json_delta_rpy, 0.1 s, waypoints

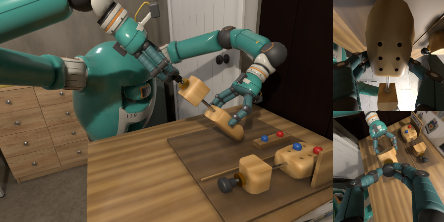R 476 -134 1086, 29 63 -72, 70 -65 -28, 20, tips 0 -20 145, 12 16 146, -12 18 146. L 544 8 929, -32 -67 -67, 90 -44 2, 75, tips 0 47 145, 12 -47 146, -12 -43 146. Base. Camera 789 -464 1160, -66 65 -37, 72 69 -8

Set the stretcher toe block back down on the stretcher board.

{"right": {"position": {"x": -0.4, "y": -3.1, "z": 3.4}, "rotation": {"roll": 0.2, "pitch": -0.1, "yaw": 0.1}, "grip": 0.21, "thumb": {"thumb_x": 0.0, "thumb_y": -3.5, "thumb_z": 0.1}, "index": {"index_x": 0.0, "index_y": 4.3, "index_z": 0.1}, "middle": {"middle_x": 0.0, "middle_y": 4.4, "middle_z": 0.1}}, "left": {"position": {"x": 0.9, "y": 1.6, "z": -0.7}, "rotation": {"roll": -0.2, "pitch": 0.0, "yaw": 0.0}, "grip": 0.48, "thumb": {"thumb_x": 0.0, "thumb_y": -44.6, "thumb_z": -10.8}, "index": {"index_x": 0.0, "index_y": 35.3, "index_z": -6.5}, "middle": {"middle_x": 0.0, "middle_y": 35.2, "middle_z": -9.7}}, "base": {"forward": -0.1, "left": 0.0, "turn_left": 0.0}}
